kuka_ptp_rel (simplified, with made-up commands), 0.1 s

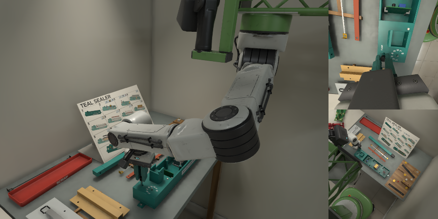R joints -101 79 112 105 -80 -69 68, 608 256 93, 3 -12 -99, -97 -26 0, 14. Torso joints 481. Base. Camera 208 762 617, 49 -79 -37, -84 -54 3

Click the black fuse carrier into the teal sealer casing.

PTP_REL {A1 0.10, A2 -0.51, A3 0.36, A4 -0.52, A5 0.44, A6 0.29, A7 0.20}
GRIP(0.0)
